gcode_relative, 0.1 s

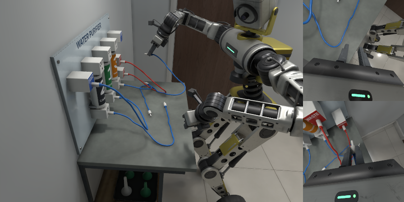R 454 -232 212, 48 -20 -86, -38 -92 0, 13. L 337 254 96, 11 -55 -83, -98 -20 0, 30. Base. Camera 556 849 616, -9 -83 -55, -100 10 1

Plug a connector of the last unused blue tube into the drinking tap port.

T1 G91 G1 X8.5 Y1.1 Z19.0 A0.0 B0.1 C3.0 S0.3
